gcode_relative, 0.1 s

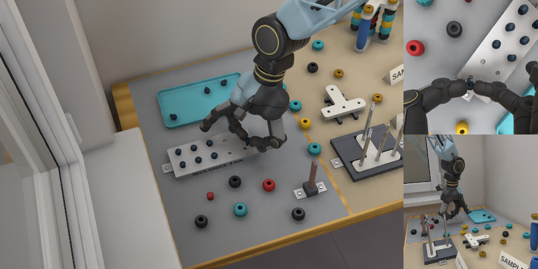R 618 296 822, -8 25 -96, 76 64 10, 7, tips 0 -17 159, 30 94 177, 0 13 162, -30 105 172. Base. Camera -47 462 1715, 62 -6 -78, -19 -98 -8

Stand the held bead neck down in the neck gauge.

G91 G1 X0.8 Y0.4 Z-1.0 A0.0 B-0.3 C-0.2 S0.0
